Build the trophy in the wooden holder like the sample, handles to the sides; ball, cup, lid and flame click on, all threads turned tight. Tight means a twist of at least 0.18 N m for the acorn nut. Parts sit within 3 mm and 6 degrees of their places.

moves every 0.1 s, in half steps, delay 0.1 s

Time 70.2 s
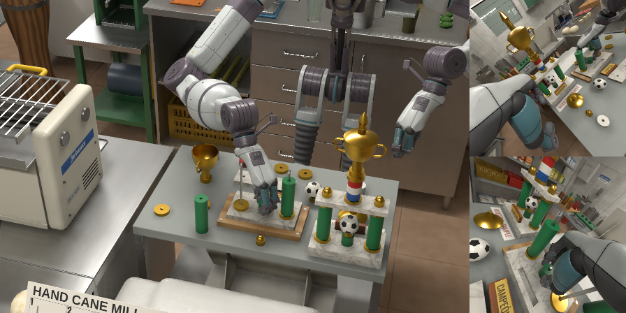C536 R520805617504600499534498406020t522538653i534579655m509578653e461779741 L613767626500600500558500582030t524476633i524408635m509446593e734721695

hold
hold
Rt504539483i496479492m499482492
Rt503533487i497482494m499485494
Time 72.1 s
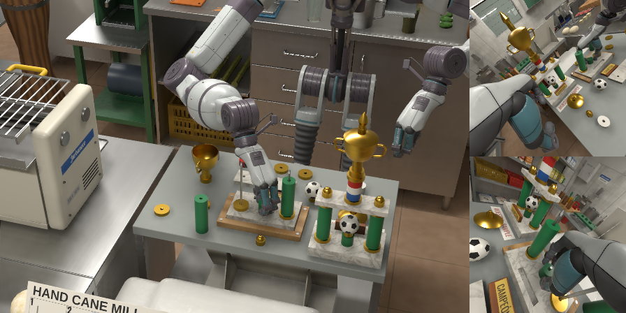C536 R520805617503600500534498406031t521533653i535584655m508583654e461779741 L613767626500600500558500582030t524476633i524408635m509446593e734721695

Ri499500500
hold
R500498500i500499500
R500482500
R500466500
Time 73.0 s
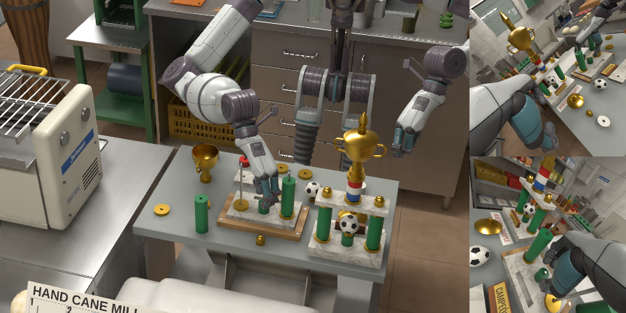C536 R520796617503600499534498406036t521530653i534586654m509586654e460776739 L613767626500600500558500582030t524476633i524408635m509446593e734721695

R494490499
R507502500
hold
hold
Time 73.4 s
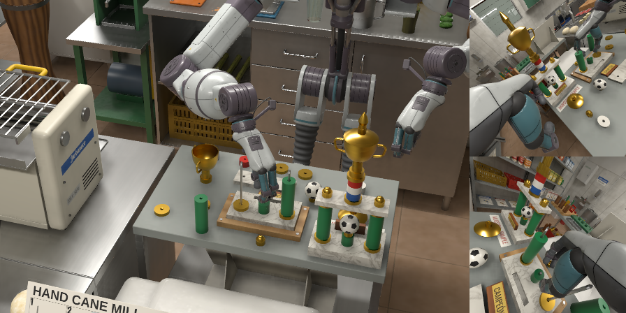C536 R519793617504600499534498406036t521530653i534586654m509586654e459775738 L613767626500600500558500582030t524476633i524408635m509446593e734721695

hold
R500502500
hold
hold
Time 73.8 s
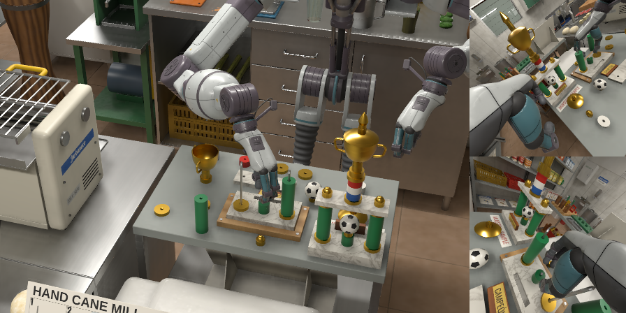C536 R520793617503600500534498406036t521530653i534586654m509586654e459775738 L613767626500600500558500582030t524476633i524408635m509446593e734721695

hold
R500502500
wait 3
R499482498t500495500i500505500m500504500
R497460495t500492500i500509500m500508500
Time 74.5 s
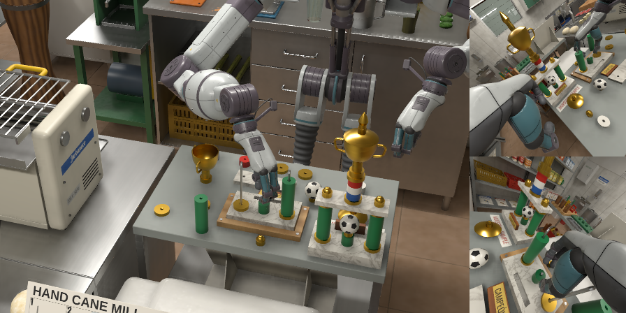C536 R520793617503600500534498406036t521530653i534586654m509586654e459775738 L613767626500600500558500582030t524476633i524408635m509446593e734721695

R495434489t500489500i500511500m500511500e492466474
R496418488t500491500i500509500m500509500e490460465
R501404492500498500500
R513406498500496500500
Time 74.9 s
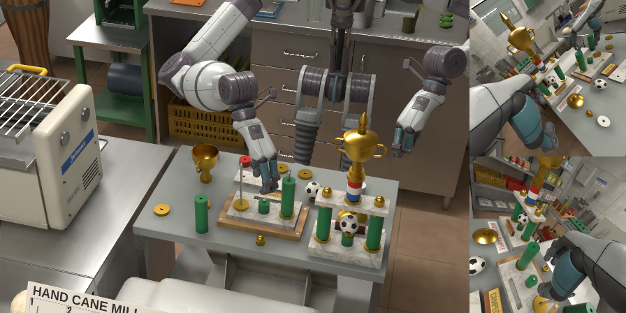C536 R519780615503600499534498406058t521519653i534597654m509597654e458769733 L613767626500600500558500582030t524476633i524408635m509446593e734721695

R529416506501494502500
R544438520501492502500
R561468535501490502500
R577490546501490502500
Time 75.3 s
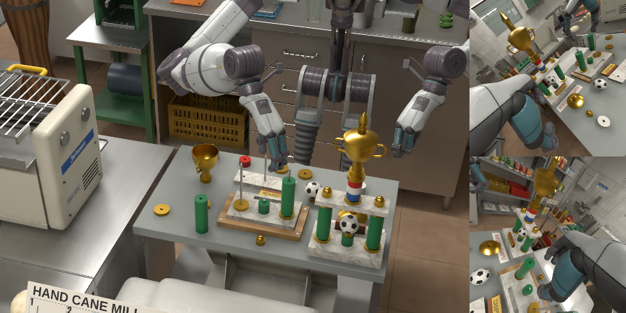C536 R524763617503600500538499407062t521517653i534599654m509599654e458762725 L613767626500600500558500582030t524476633i524408635m509446593e734721695

R583514551501490502500
R581534553501490502500
R577550551501490502500
R571562548501488502500
